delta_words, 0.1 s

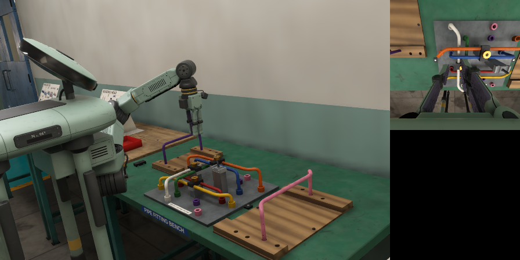R -59 429 1547, 0 100 -1, 62 -1 -78, 26. Base. Camera 652, -4 27 96, 99 13 0

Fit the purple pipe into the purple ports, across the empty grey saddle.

R left 22 down 7 away 53 tipaway 0 B500500500
